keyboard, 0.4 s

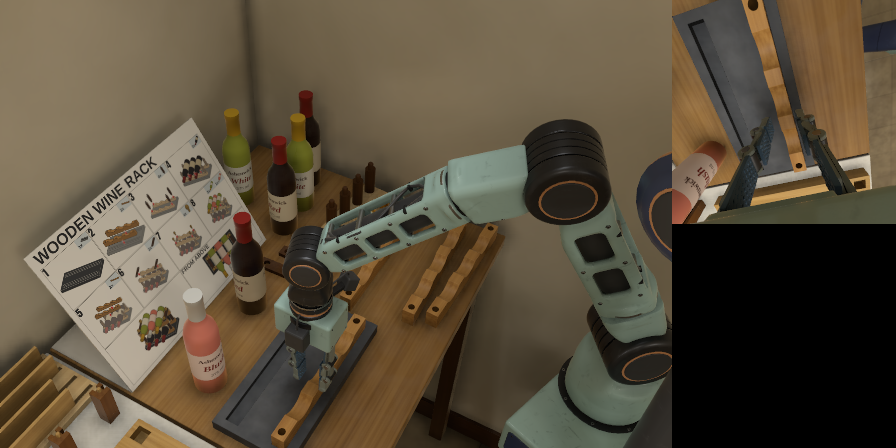R -34 987 645, -1 100 0, 87 1 -49, 36. Base. Camera 1070, 0 71 71, 100 0 0

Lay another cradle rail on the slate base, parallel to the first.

> d31 r11 w82
